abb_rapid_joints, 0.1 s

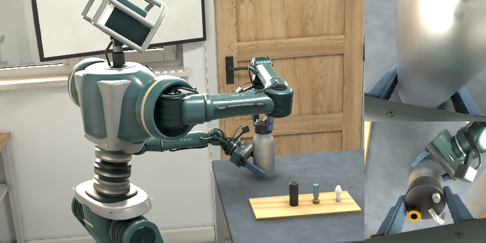R joints 87 28 -81 86 -94 98 -121, 509 -118 191, 0 -1 -100, 2 100 -1, 59. L joints 31 8 -51 81 -130 38 -24, 511 -122 27, 40 -77 -49, -89 -46 0, 74. Torso joints 459. Base. Camera -828 -1469 822, 56 77 -30, 79 -61 -6
T_ROB_R: MoveAbsJ [86.6,27.9,-80.7,85.9,-93.7,98.1,-121.1], vmax, fine, tool0;
T_ROB_R: g_MoveTo 58.8;
T_ROB_L: MoveAbsJ [31.2,8.0,-51.1,81.3,-130.2,38.1,-24.2], vmax, fine, tool0;
T_ROB_L: g_MoveTo 74.4;
Set_torso [459.1];
Set_base [0.0,0.0,0.0];

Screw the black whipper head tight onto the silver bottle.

T_ROB_R: MoveAbsJ [87.1,27.9,-81.6,85.8,-93.5,97.4,-94.1], vmax, fine, tool0;
T_ROB_R: g_MoveTo 48.9;
T_ROB_L: g_MoveTo 64.5;
Set_base [-0.1,0.2,0.0];
